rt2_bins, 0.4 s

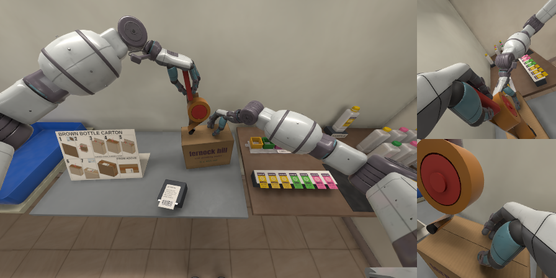R 713 -24 1013, -8 49 -87, 95 29 8, 40, tips 22 28 153, 34 88 155, 10 88 154. L 698 84 1254, 9 -21 -97, -19 96 -22, 16, tips 20 -37 153, 34 -74 155, 9 -74 154. Base. Head 0 46. Camera 130 0 1534, 70 0 -72, 0 -100 0

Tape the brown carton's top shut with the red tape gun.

0 128 128 128 128 128 128 165 128 128 128 128 128 128 128 128 128 184 142 128 131 120 113 252 129 128 129 128 129 127 128 128 128 128 128 128 128 128
